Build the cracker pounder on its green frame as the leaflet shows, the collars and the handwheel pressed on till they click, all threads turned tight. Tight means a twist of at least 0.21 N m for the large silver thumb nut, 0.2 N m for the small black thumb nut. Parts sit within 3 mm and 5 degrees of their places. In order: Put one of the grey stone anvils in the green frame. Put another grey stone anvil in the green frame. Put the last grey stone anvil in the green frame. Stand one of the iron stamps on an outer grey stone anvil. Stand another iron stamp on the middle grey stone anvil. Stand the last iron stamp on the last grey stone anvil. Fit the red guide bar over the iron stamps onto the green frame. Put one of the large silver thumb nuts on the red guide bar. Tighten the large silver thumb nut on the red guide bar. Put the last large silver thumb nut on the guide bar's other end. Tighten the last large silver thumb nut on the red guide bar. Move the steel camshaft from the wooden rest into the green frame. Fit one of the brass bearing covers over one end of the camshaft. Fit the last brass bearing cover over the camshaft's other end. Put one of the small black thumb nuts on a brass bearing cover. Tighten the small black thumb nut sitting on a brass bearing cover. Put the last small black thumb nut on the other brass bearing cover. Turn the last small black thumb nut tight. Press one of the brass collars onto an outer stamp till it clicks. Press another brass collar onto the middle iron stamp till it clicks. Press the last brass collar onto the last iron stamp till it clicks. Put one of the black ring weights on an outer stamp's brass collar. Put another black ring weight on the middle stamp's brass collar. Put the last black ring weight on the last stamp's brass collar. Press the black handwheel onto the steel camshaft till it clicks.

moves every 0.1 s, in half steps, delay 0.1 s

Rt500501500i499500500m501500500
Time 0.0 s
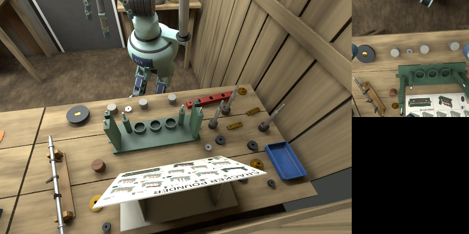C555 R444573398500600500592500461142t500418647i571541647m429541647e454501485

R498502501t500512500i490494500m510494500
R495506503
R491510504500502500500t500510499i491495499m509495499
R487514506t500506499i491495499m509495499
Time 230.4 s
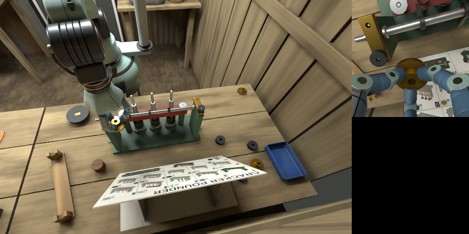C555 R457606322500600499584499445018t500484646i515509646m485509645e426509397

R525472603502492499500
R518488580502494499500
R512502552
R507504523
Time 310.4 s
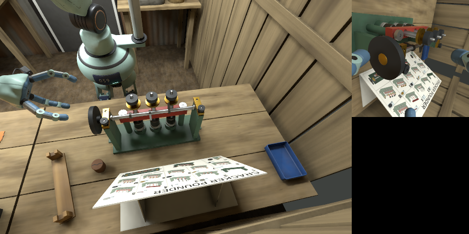C555 R418598333582556515558424471117t500434646i558533646m443533647e393520396

R498494501501500502500
R500500500
hold
hold
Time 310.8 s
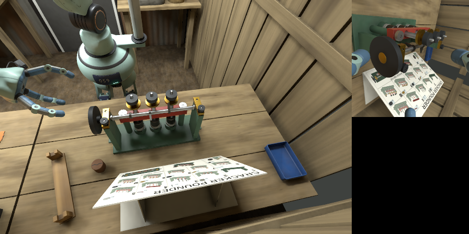C555 R418596333580558515559425471117t500434646i558533646m443533647e393519396

hold
hold
hold
hold
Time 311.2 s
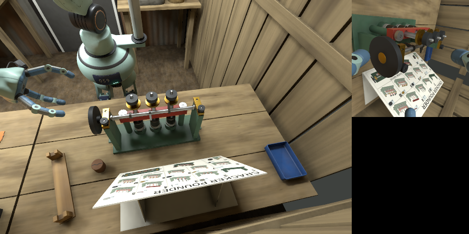C555 R418596333580558515559425471117t500434646i558533646m443533647e393519396

hold
hold
hold
hold
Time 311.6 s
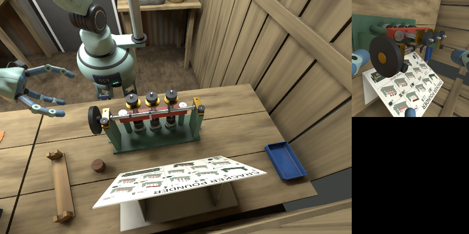C555 R418596333580557515559425471117t500434646i558533646m443533647e393519396

done
